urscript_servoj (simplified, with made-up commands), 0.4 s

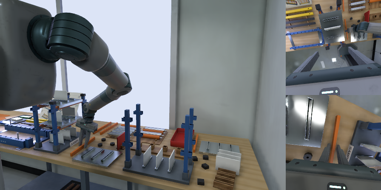R joints 68 -3 -113 62 -94 48 -116, 577 150 821, -2 26 -97, -8 96 26, 28. L joints -28 133 31 117 -58 71 -137, 497 344 1310, 0 0 -100, 0 -100 0, 128. Torso joints 896. Base. Camera -381 -622 1342, 92 35 -17, 35 -94 0
right: servoj([1.1863, -0.0509, -1.9693, 1.0885, -1.6413, 0.8343, -2.0303])
right: rq_move(200)
left: servoj([-0.4879, 2.3169, 0.5431, 2.0425, -1.0094, 1.2313, -2.3855])
left: rq_move(0)
set_torso([0.896])
set_base([0.000, 0.000, 0.0000])

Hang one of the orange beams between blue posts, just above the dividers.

right: servoj([1.1844, -0.0498, -1.9697, 1.0878, -1.6457, 0.8279, -2.0307])
right: rq_move(255)
left: servoj([-0.4890, 2.3168, 0.5431, 2.0411, -1.0093, 1.2314, -2.3868])
set_base([0.000, 0.000, 0.0002])
